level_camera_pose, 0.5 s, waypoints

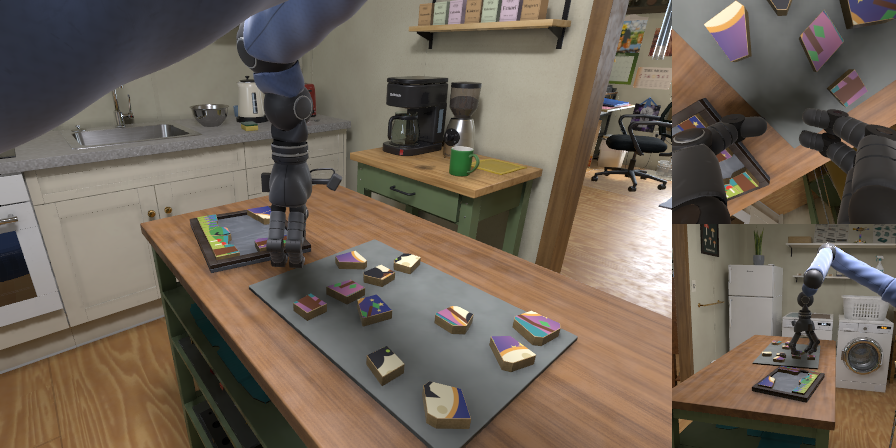R -75 344 657, 0 100 -1, -9 -1 -100, 40, tips 0 -32 159, 15 31 160, -15 30 160. Base. Camera 403, 0 39 92, 100 0 0
R481586414500600499491499400040t500500500i500500500m500500500 B500500500

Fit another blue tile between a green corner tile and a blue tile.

R488588393498600499431498427039
